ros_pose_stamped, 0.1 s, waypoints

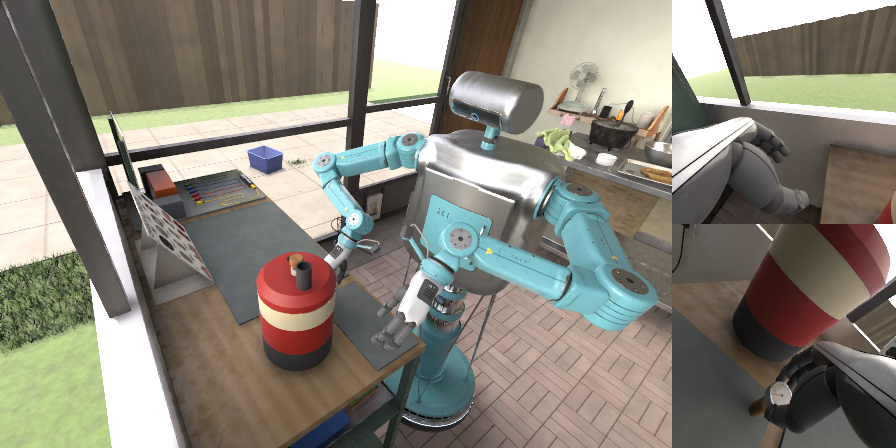R 419 -217 85, 0 0 -100, 99 -14 0, 30, tips 15 25 124, 22 70 125, 3 71 125. L 597 103 313, 31 -45 -84, -82 -57 0, 53, tips 15 -13 124, 21 -81 126, 4 -81 126. Base. Camera 980 342 832, -59 -59 -55, -73 69 5
right_pose: {position: {x: 0.4186, y: -0.2172, z: 0.0848}, orientation: {x: -0.754, y: -0.657, z: -0.001, w: 0.000}}
right_gripper: {position: 0.0305}
right_thumb: {thumb_x: 0.0153, thumb_y: 0.0251, thumb_z: 0.1239}
right_index: {index_x: 0.0219, index_y: 0.0699, index_z: 0.1249}
right_middle: {middle_x: 0.0032, middle_y: 0.0712, middle_z: 0.1247}
left_pose: {position: {x: 0.5975, y: 0.1026, z: 0.3132}, orientation: {x: 0.849, y: -0.446, z: 0.250, w: 0.134}}
left_gripper: {position: 0.0527}
left_thumb: {thumb_x: 0.0149, thumb_y: -0.0130, thumb_z: 0.1244}
left_index: {index_x: 0.0206, index_y: -0.0807, index_z: 0.1256}
left_middle: {middle_x: 0.0041, middle_y: -0.0806, middle_z: 0.1256}
base: {forward: 0.0000, left: 0.0000, turn_left: 0.000}

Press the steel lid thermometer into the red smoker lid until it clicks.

right_pose: {position: {x: 0.4258, y: -0.2241, z: 0.1341}, orientation: {x: -0.754, y: -0.657, z: -0.001, w: 0.000}}
right_gripper: {position: 0.0162}
right_thumb: {thumb_x: 0.0183, thumb_y: 0.0549, thumb_z: 0.1140}
right_index: {index_x: 0.0199, index_y: 0.0487, index_z: 0.1189}
right_middle: {middle_x: 0.0041, middle_y: 0.0590, middle_z: 0.1217}
left_pose: {position: {x: 0.5972, y: 0.1019, z: 0.3131}, orientation: {x: 0.848, y: -0.448, z: 0.249, w: 0.134}}
left_gripper: {position: 0.0525}
left_thumb: {thumb_x: 0.0152, thumb_y: -0.0136, thumb_z: 0.1244}
left_index: {index_x: 0.0205, index_y: -0.0812, index_z: 0.1255}
left_middle: {middle_x: 0.0041, middle_y: -0.0798, middle_z: 0.1256}
base: {forward: -0.0001, left: 0.0000, turn_left: 0.000}
